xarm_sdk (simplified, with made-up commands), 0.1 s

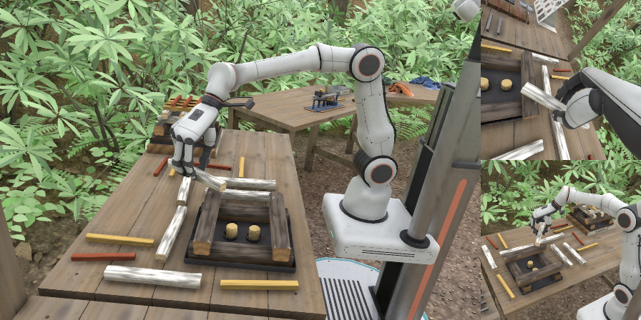R 644 167 138, 1 1 -100, 59 80 1, 21, tips 21 46 176, 34 88 178, 9 88 177, -14 61 79, -31 60 72. Base. Camera 493 1058 600, 2 -91 -42, -100 -5 6
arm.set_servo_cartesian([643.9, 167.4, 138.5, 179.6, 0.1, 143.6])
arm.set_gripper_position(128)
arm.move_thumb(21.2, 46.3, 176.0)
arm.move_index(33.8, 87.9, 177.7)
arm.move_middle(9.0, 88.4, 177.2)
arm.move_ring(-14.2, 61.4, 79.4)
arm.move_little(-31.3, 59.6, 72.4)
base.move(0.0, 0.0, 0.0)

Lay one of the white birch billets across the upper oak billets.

arm.set_servo_cartesian([605.3, 180.7, 146.5, 180.0, -0.6, 153.1])
arm.set_gripper_position(36)
arm.move_thumb(23.6, 65.7, 169.9)
arm.move_index(32.5, 77.3, 174.5)
arm.move_middle(7.9, 79.5, 174.1)
arm.move_ring(-14.3, 61.8, 79.1)
arm.move_little(-30.7, 59.5, 72.4)
